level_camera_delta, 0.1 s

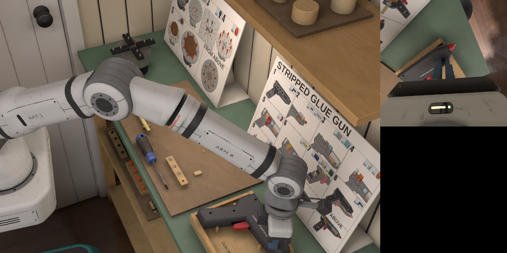R 188 959 625, 0 100 0, -8 0 -100, 7. Base. Camera 1035, 0 69 72, 100 0 0

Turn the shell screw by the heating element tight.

R500501500499500500493
